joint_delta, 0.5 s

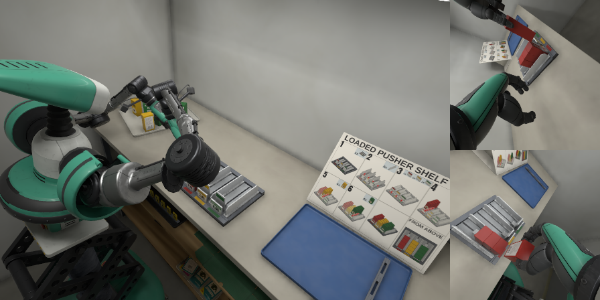R joints 156 54 -114 126 114 -115 150, 361 -219 216, -1 17 -99, 6 -98 -17, 39, tips 14 20 124, 23 74 125, 6 74 125, -10 43 56, -22 42 51. L joints 73 28 -43 118 70 -87 -24, 464 -10 163, 40 0 -92, 0 100 0, 51, tips 15 -14 125, 24 -79 126, 6 -80 126, -10 -40 66, -22 -39 59. Torso joints 189. Base. Camera -118 -769 772, 63 50 -60, 65 -75 6

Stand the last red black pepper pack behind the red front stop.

R475508467567505540613486t504540484i498477494m499478492r500500500l501499501 L499501500501500500500499t500500500i500500500m500499500r500500499l500500500 B500500500
